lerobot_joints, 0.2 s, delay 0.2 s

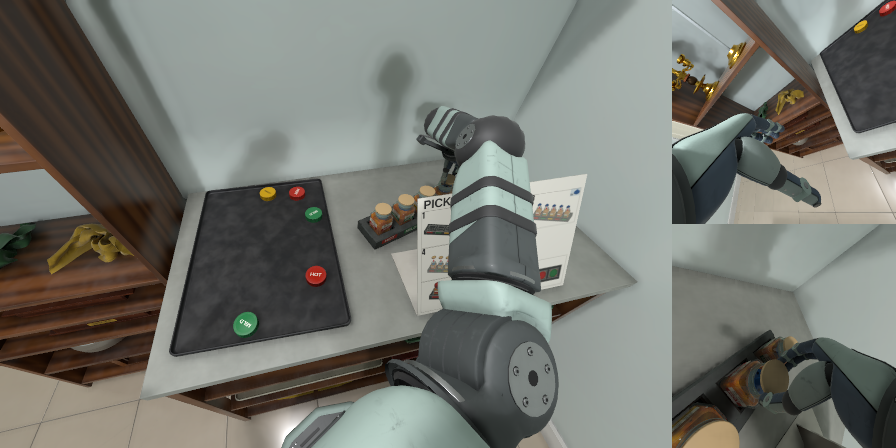R joints 125 51 -5 50 51 -23 4, 390 -728 127, -6 7 -100, -8 -99 -6, 41, tips 13 12 105, 20 66 105, 5 65 105, -8 35 48. L joints 170 54 55 137 73 -17 -11, 379 227 321, 0 0 -100, -100 0 0, 81, tips 13 10 103, 18 -89 104, 3 -89 105, -11 -90 102. Torso joints 709. Base. Head -39 49. Camera 114 -51 639, 51 -41 -75, -63 -78 0
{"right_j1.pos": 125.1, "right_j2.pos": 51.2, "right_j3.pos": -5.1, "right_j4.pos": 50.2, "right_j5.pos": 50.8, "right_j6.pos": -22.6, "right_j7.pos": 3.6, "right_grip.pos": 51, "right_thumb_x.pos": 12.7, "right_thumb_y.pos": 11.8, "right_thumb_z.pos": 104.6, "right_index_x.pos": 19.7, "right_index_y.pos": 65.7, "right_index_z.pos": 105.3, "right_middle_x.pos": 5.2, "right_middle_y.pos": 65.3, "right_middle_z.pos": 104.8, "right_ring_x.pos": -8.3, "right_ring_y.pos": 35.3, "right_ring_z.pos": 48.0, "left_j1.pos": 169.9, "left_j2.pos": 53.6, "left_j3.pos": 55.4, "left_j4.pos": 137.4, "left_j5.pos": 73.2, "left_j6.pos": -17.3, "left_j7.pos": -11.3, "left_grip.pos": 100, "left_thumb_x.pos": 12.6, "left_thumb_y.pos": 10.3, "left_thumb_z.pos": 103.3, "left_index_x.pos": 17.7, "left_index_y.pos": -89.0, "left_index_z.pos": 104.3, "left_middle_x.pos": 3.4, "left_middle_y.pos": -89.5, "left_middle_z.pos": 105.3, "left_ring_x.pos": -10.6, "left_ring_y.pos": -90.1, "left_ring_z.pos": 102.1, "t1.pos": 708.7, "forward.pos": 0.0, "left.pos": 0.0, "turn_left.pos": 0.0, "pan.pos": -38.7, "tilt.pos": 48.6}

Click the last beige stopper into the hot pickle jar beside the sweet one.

{"right_j1.pos": 125.7, "right_j2.pos": 51.3, "right_j3.pos": -5.2, "right_j4.pos": 50.9, "right_j5.pos": 51.1, "right_j6.pos": -22.1, "right_j7.pos": 3.7, "right_grip.pos": 33, "right_thumb_x.pos": 12.9, "right_thumb_y.pos": 19.5, "right_thumb_z.pos": 103.8, "right_index_x.pos": 19.2, "right_index_y.pos": 61.9, "right_index_z.pos": 105.0, "right_middle_x.pos": 5.2, "right_middle_y.pos": 62.2, "right_middle_z.pos": 104.9, "right_ring_x.pos": -8.3, "right_ring_y.pos": 35.3, "right_ring_z.pos": 47.9, "left_j1.pos": 169.9, "left_j2.pos": 53.6, "left_j3.pos": 55.4, "left_j4.pos": 137.4, "left_j5.pos": 73.2, "left_j6.pos": -17.3, "left_j7.pos": -11.2, "left_grip.pos": 100, "left_thumb_x.pos": 12.6, "left_thumb_y.pos": 10.3, "left_thumb_z.pos": 103.3, "left_index_x.pos": 17.7, "left_index_y.pos": -89.0, "left_index_z.pos": 104.3, "left_middle_x.pos": 3.4, "left_middle_y.pos": -89.5, "left_middle_z.pos": 105.3, "left_ring_x.pos": -10.6, "left_ring_y.pos": -90.1, "left_ring_z.pos": 102.1, "t1.pos": 708.7, "forward.pos": -0.1, "left.pos": -0.1, "turn_left.pos": 0.0, "pan.pos": -38.6, "tilt.pos": 48.6}
